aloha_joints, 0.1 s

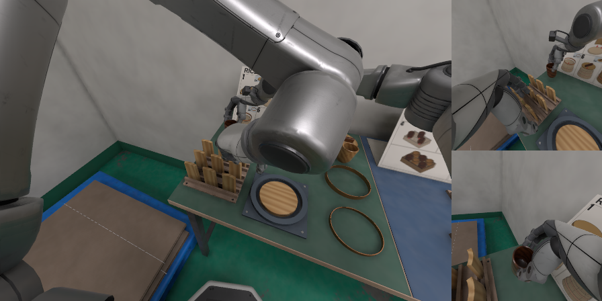R joints 94 44 -89 80 -75 38 -152, 675 46 131, -17 31 -93, 87 49 1, 48, tips 13 16 134, 26 81 136, 7 81 135, -11 44 63. L joints 129 32 -89 122 -84 95 -8, 408 -10 214, 27 -19 -94, -60 -80 -1, 67, tips 12 -9 134, 26 -92 136, 7 -92 136, -11 -44 71. Torso joints 593. Base. Head 6 43. Camera 138 9 496, 72 8 -69, 11 -99 0
[2.255, 0.553, -1.555, 2.132, -1.472, 1.656, -0.147, 0.64, 0.012, -0.009, 0.134, 0.026, -0.092, 0.136, 0.007, -0.092, 0.136, -0.011, -0.044, 0.071, 1.635, 0.768, -1.550, 1.392, -1.302, 0.655, -2.646, 0.47, 0.013, 0.016, 0.134, 0.026, 0.081, 0.136, 0.007, 0.081, 0.135, -0.011, 0.044, 0.063, 0.593, 0.000, 0.000, 0.000, 0.111, 0.759]

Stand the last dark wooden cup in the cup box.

[2.254, 0.553, -1.555, 2.131, -1.472, 1.656, -0.148, 0.65, 0.012, -0.009, 0.134, 0.026, -0.092, 0.136, 0.007, -0.092, 0.136, -0.011, -0.044, 0.071, 1.628, 0.839, -1.514, 1.418, -1.262, 0.702, -2.706, 0.32, 0.014, 0.030, 0.132, 0.025, 0.075, 0.135, 0.006, 0.073, 0.133, -0.011, 0.045, 0.061, 0.593, 0.000, 0.000, 0.000, 0.111, 0.759]
